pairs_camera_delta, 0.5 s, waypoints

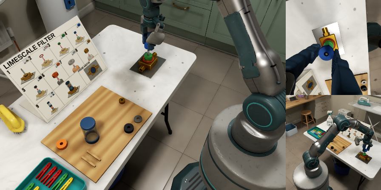R 37 -236 1180, 1 66 75, 43 68 -60, 39. Base. Camera 876, 0 -65 -76

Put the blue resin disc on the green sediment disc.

position x=+0 y=+33 z=+38 rotation rx=+0.1 ry=-0.1 rz=+0.1 grip=-8 | base forward=+0 left=+0 turn_left=+0.0
